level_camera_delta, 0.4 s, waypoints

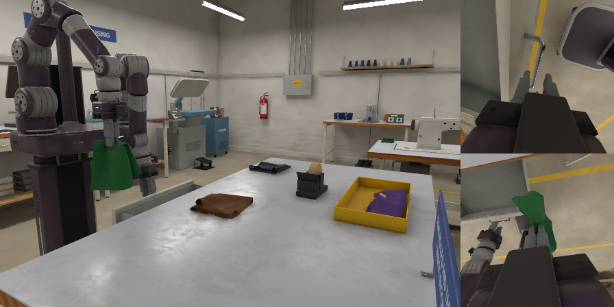R -362 149 973, -1 100 0, -48 0 -88, 6. L -320 399 1219, 19 98 -10, -86 21 47, 30. Base. Camera 1195, 0 19 98, 100 0 0

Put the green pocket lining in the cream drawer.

R500500500500500500499 L503451507511490522514 B500500500
